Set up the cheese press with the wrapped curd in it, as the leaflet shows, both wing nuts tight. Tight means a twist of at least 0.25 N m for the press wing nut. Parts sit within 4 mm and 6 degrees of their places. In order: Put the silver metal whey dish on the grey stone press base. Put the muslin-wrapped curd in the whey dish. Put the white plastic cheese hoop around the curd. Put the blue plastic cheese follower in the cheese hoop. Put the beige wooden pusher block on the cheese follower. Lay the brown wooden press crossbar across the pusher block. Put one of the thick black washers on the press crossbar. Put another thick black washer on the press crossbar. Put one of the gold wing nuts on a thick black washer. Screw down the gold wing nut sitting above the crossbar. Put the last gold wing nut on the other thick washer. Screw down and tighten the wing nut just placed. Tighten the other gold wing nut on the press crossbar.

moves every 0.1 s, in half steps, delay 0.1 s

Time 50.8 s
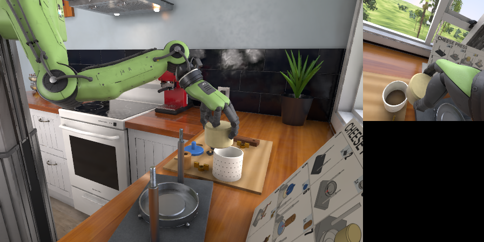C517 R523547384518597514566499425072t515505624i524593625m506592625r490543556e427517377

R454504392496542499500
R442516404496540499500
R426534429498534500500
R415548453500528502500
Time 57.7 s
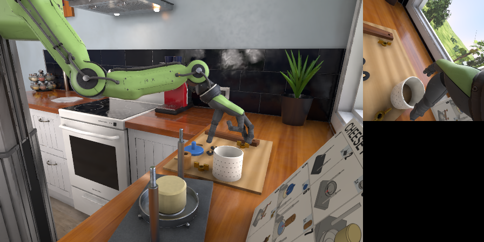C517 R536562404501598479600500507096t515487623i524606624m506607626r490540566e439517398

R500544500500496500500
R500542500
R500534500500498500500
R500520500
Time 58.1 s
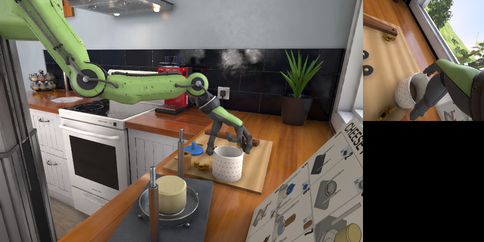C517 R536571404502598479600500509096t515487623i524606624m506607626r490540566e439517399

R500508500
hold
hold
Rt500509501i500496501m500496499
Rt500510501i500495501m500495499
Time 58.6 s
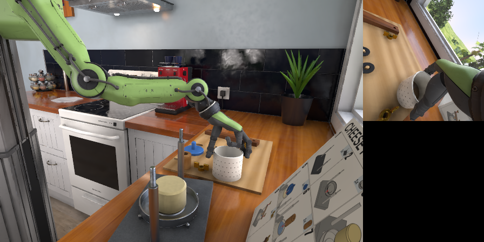C517 R536573404502598479600500510096t515488623i524606624m506606626r490540566e439517399

Rt500508501i500494501m500496500
Rt500507500i500494500m500494500
Rt500502500i500499500
Ri500501500m500495500
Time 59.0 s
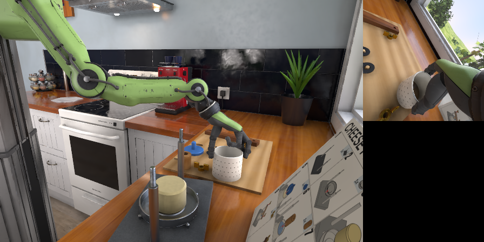C517 R536573404502598479600500510087t515497624i524599625m506599625r490540566e439517399

Rt500506501i500496501m500498500
Rt500514501i499491501m500496500r500500498
Rt500521501i499489501m500492500r500500497
Rt500522500m500491500r500500497
R500496500r500500497
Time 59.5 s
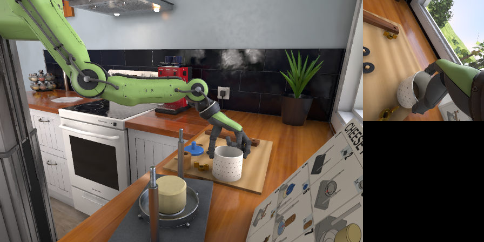C517 R536573404502598479600500510084t515499624i524598625m506598625r490540563e439517399

R500482500t501520501i499490502r500500497
R498462500500502500500r500500497
R495444493502508500500
R491430483502514500500r500501497
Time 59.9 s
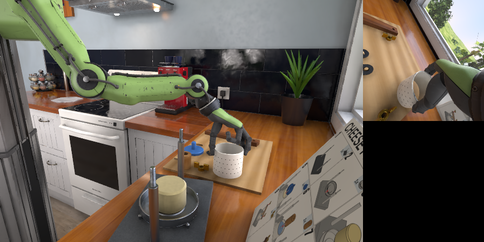C517 R536567403502598479600500508084t515499624i524598625m506598625r490540560e439518398

R482422464501520504500
R471422446499526508500
R462428429497532509500r500501499
R454436418497538509500
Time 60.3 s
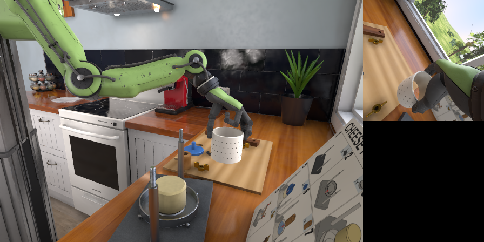C517 R531551394495598480600503491084t515499624i524598625m506598625r490541557e438516389

R450446415501548504500
R446460418504558497500r500501499
R438476419503560495500
R429490422499556494500
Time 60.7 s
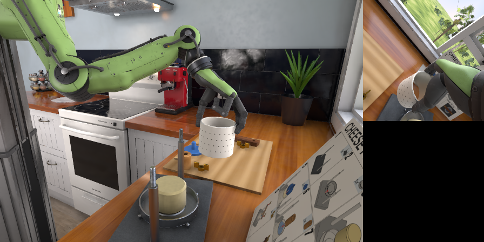C517 R520540377488598484589504455084t515499624i524598625m506598625r490543556e434513376

R416508433495546493500
R412522445495536493500
R428526459498536498500
R449526472501536506500
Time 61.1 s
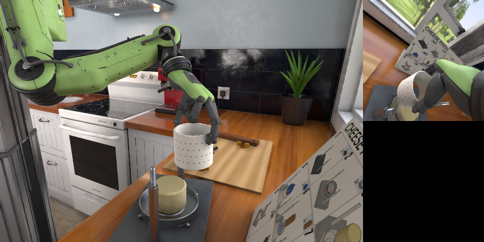C517 R502543364488598486569498428084t515499624i524598625m506598625r490543556e421513364

R465524481501528508500
R471520486499518504500
R480510489
R491502495500502500500
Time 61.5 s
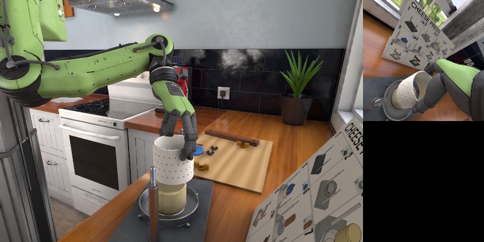C517 R494548360483598489555500416084t515499624i524598625m506598625r490543556e419513362

hold
hold
hold
hold
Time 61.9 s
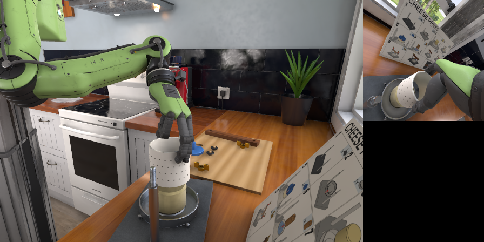C517 R494548360483598489555500416084t515499624i524598625m506598625r490543556e419513362

R498508500500500502500
R496516501
R498518500502498502500
R498516500
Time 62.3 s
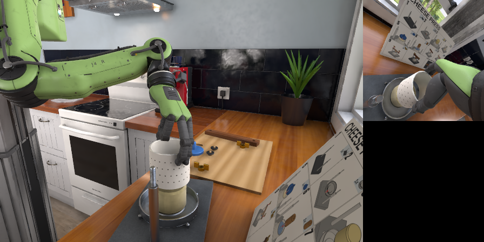C517 R493550359482598489555501416084t515499624i524598625m506598625r490543556e418513363

R498514502500494500500
R498516502500490500500
R498518502500490500500
R498520500500488500500
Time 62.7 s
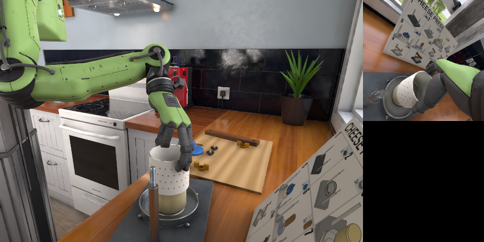C517 R493554360482598489559502419084t515499624i524598625m506598625r490543556e416514363

R500522500500486500500
R500524502500486500500
R498526502500486500500
R498526500500486498500
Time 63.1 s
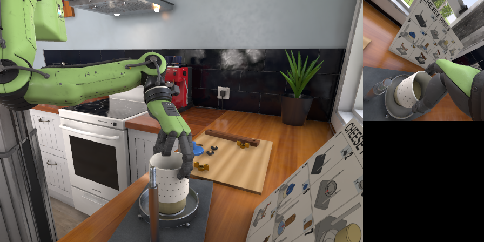C517 R493559360483598487567502426084t515499624i524598625m506598625r490543556e413515362

R498524500500486498500
R500522502500486500500
R500520502500488500500
R500518502500490500500
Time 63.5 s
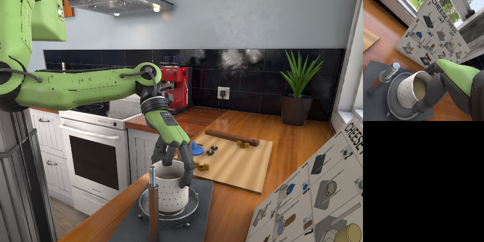C517 R493564360485598485575502433084t515499624i524598625m506598625r490543556e410515362

R500514502500492500500
R500510500500494500500
R500506500
hold
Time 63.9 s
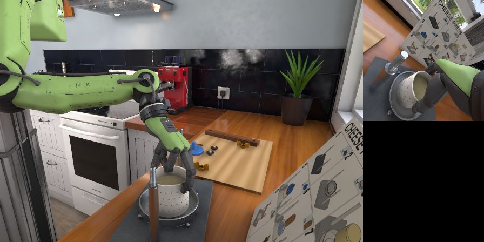C517 R493567359485598484578502438084t515499624i524598625m506598625r490543556e409516362

hold
Rt500515501i500492502m500493501
Rt500505500i500497500m500498500
Rt500499500i500501500m500501500
Rt500498500i500502500m500502500
Rt500497500i500503500m500503500
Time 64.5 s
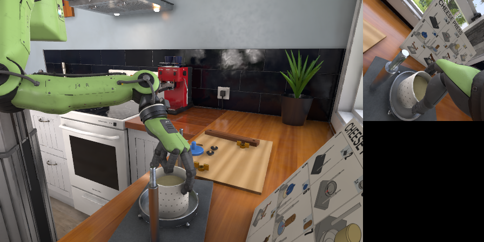C517 R493567360486598484578502437089t515496624i524601625m506600625r490543556e409516362

Rt500497500i500503500m500504500
Rt500492499i500505499m500507500r500498504
Rm500505500r500497506
Rr500498507
Rr500500506
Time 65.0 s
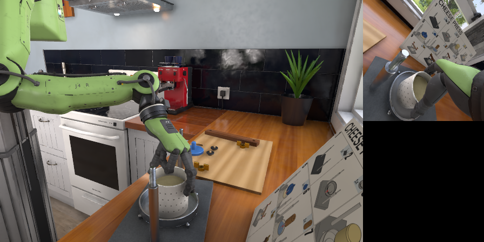C517 R493567360485598484578502437096t515488623i524606624m506606625r490540561e409516362

hold
R500490500500506500500r500500502
R500478500500512500500
R500470500500516500500
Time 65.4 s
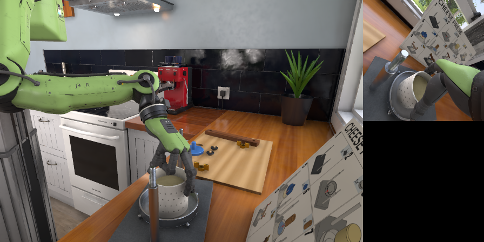C517 R493566359485598485576502435096t515487623i524606624m506606625r490540566e410516362

R500468500500516500500
R500480500500512500500
R500492500
hold
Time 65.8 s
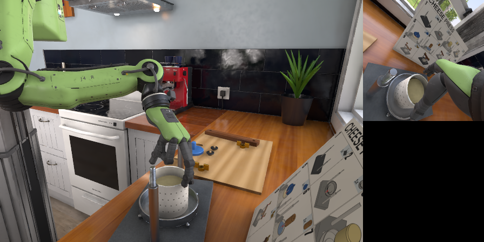C517 R493561360484598487569502428096t515488623i524606624m506606625r490540566e412515362

hold
R502482514498494502500t500504501i500496501m500496500
R507464529498486502500t500512501i500488501m500488500
R511446543498480502500t500511501i500487501m500488500
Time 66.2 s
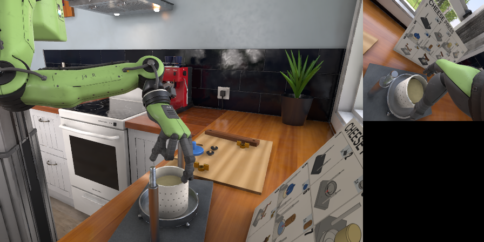C517 R494557362484598485573502431092t515493624i524600626m506601625r490540566e413515363

R513434553498476502500t500513500i500489500m501488500
R517426568500470500500t500512500i500489500m501488500
R521430580502464498500t500513500i500489500m500488500
R527452593508462497500t500513500i500489500m500488500
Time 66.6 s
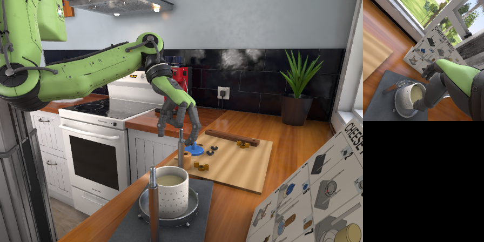C517 R498542376488597481586501449060t515509624i524584626m507584625r490540566e418517368

R533480602513464496500t500511500i500489500m500488500
R533512606517468495500t500509500i500495500m500495500
R533538604518470497500t500502500i500494500m500495500
R527552601518474499500t500502500m500497500
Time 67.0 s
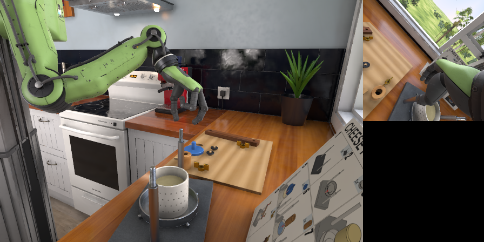C517 R505543398494599490596503473039t515521624i524574626m506574625r490540566e421523384

R522556600518476499500t500503499m500497499
R520560598516476497500t501515497i499492498m500493498r500500498
R516560601514476498500t500502500i500498500m500498500r500500501
R514560599514478498500t500497501i500502500m500501501r500500501
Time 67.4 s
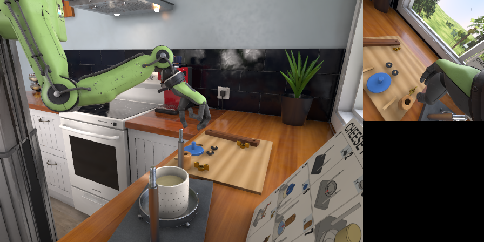C517 R509556420495600501600505492024t515529623i523567625m506568624r490540565e420527400

R513556595513480496500m500503501
R510550586511482494500
R506542574509484494500
R503532556507488495500t500499500
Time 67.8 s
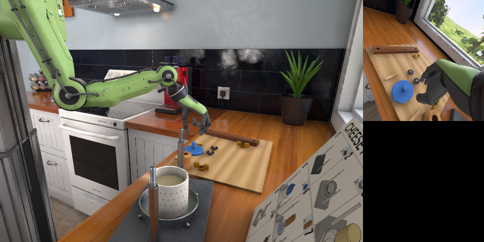C517 R512567439498600508600502506033t515523624i524571625m506571625r490540566e419528412

R503524542506492497500
R502512524
hold
R500500500500500498500
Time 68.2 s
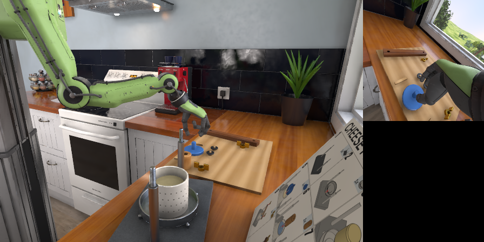C517 R513570445498599510600501510034t515522624i524571625m506571625r490540566e419528416

hold
hold
R498514500
R498532498
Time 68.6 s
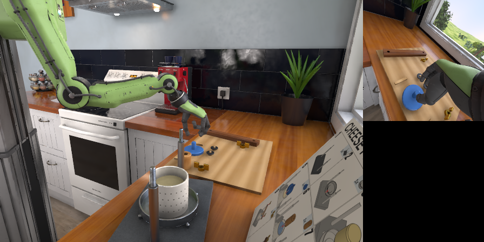C517 R512571445499599511600500510034t515522624i524571625m506571625r490540566e418528416

R498540498
R500540498
R500534500500500500500
R500526500
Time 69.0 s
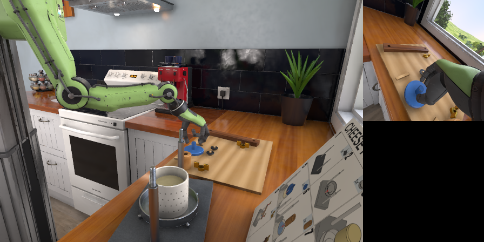C517 R512580445499599510600500510034t515522624i524571625m506571625r490540566e418528415

R500514500
hold
hold
Rt500504500i500496500m500496500
Rt500505500m500495500
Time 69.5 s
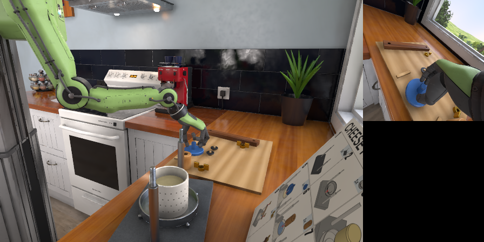C517 R512581445499599510600500510032t515523624i524570625m506570625r490540566e418528416

Ri500496500m500495500
Rt500504500i500496500m500495500
Rt500504500i500496500m500495500
Rt500504500i500496500m500495500
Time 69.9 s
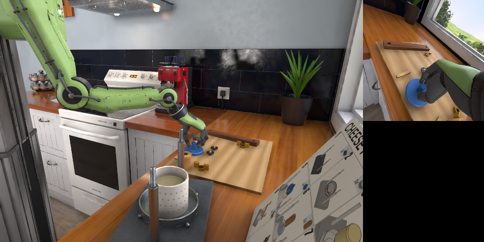C517 R512581445499599510600500510020t515529624i524565625m506563625r490540566e418528416

Rt500504500i500495500m500495500
Rt500504500i500495500m500495500
Rt500504500i500495500m500495500
Rt500501500i500499500m500499500
